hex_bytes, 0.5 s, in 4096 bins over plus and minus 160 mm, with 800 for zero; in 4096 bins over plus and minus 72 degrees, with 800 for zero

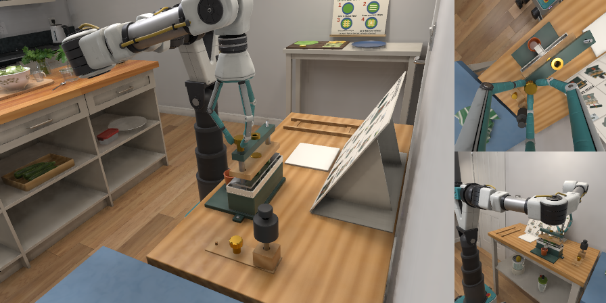R 3 331 723, 0 100 0, 99 0 -13, 26, tips 0 -18 199, 17 10 200, -18 10 200. Base. Camera 539, -3 44 89, 100 8 0

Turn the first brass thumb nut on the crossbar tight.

8058018038048041B0CF28007D88038278197FD7BE81F805800800800
